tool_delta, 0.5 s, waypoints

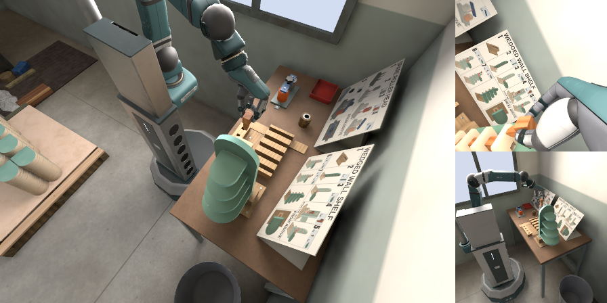R 52 492 392, -13 95 -28, 86 -3 -50, 9, tips 16 29 124, 15 61 126, 7 45 63. Base. Camera 900, -1 87 49, 100 2 0

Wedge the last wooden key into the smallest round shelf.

R464506530501496503491t501513497i502487496m500500500 B500500500
